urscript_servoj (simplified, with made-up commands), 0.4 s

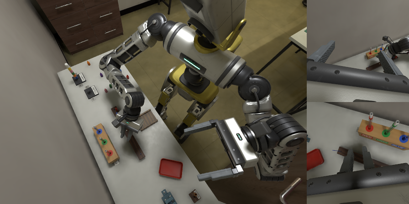R joints 53 28 -64 117 -147 91 56, 459 -45 950, 53 16 -83, 29 -96 0, 22. L joints 41 48 10 143 -103 86 5, 383 189 1244, 77 -56 -31, -64 -71 -30, 110. Torso joints 442. Base. Camera 499 133 1634, -34 -27 -90, -67 74 3
right: servoj([0.9194, 0.4816, -1.1239, 2.0490, -2.5580, 1.5832, 0.9730])
right: rq_move(204)
left: servoj([0.7103, 0.8318, 0.1724, 2.5001, -1.7989, 1.5087, 0.0887])
left: rq_move(0)
set_torso([0.442])
set_base([0.000, 0.000, 0.0000])

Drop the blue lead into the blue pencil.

right: servoj([0.9226, 0.2774, -1.2280, 1.9426, -2.6342, 1.5871, 0.9912])
left: servoj([0.7117, 0.8320, 0.1706, 2.5004, -1.7996, 1.5084, 0.0895])
set_base([0.000, 0.000, 0.0001])
